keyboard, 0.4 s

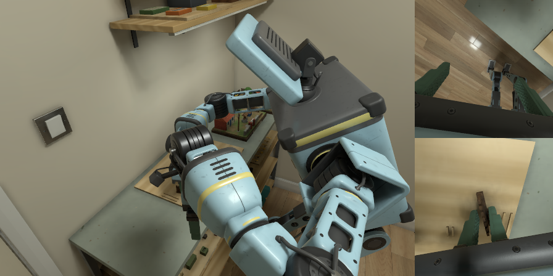R -121 703 702, 0 100 1, -16 1 -99, 18. L -42 497 406, 1 100 0, 9 0 100, 110. Base. Camera 741, -2 56 83, 100 4 0

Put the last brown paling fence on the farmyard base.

R> x18
